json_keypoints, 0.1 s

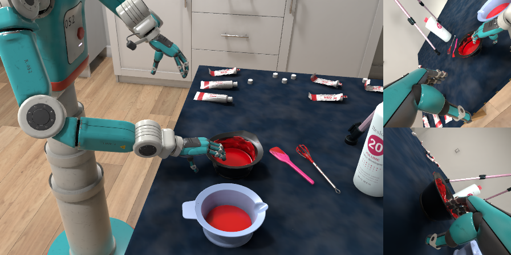R 422 -129 41, 43 13 -89, 79 43 44, 56, tips 10 -2 82, 14 64 83, 3 65 83, -8 64 81, -18 65 70. L 300 19 179, 0 0 -100, -100 0 0, 63, tips 10 8 81, 14 -69 82, 3 -70 83, -8 -70 80, -19 -69 68. Camera 511 -790 601, -15 81 -57, 98 19 0
{"right": {"points": [370.7, -144.3, 148.4, 391.8, -145.3, 24.2, 452.0, -112.2, 57.7], "thumb": [9.8, -2.3, 81.6], "index": [14.1, 63.6, 82.5], "middle": [2.6, 64.6, 83.1], "ring": [-8.2, 64.0, 80.7], "little": [-17.9, 64.6, 69.6]}, "left": {"points": [300.0, 19.1, 299.1, 258.0, 19.2, 179.2, 341.4, 19.2, 179.0], "thumb": [10.0, 7.6, 81.3], "index": [13.9, -69.4, 82.1], "middle": [2.7, -69.8, 82.7], "ring": [-8.3, -70.2, 80.2], "little": [-18.6, -68.7, 67.6]}}

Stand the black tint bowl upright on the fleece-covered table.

{"right": {"points": [360.4, -149.9, 174.4, 381.5, -151.1, 50.2, 441.9, -117.8, 83.8], "thumb": [9.8, -2.4, 81.5], "index": [14.3, 63.6, 82.5], "middle": [2.6, 64.4, 83.1], "ring": [-8.2, 64.5, 80.7], "little": [-18.0, 65.3, 69.3]}, "left": {"points": [299.8, 19.2, 299.1, 258.0, 19.2, 179.1, 341.4, 19.3, 179.1]}}
